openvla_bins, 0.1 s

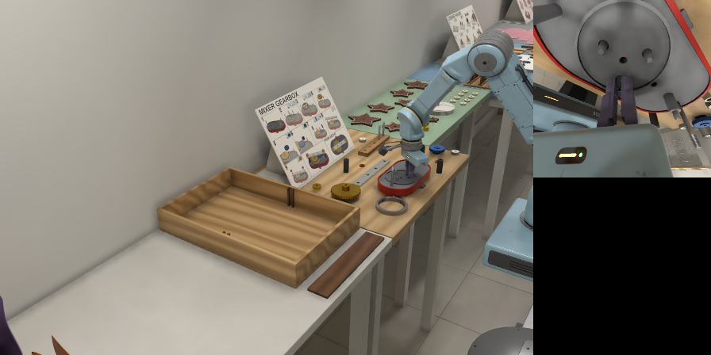R 469 -17 1757, 5 90 44, -27 -41 87, 6. Base. Camera 1702, -4 -89 -46

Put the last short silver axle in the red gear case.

128 129 128 128 128 128 1 128 128 128
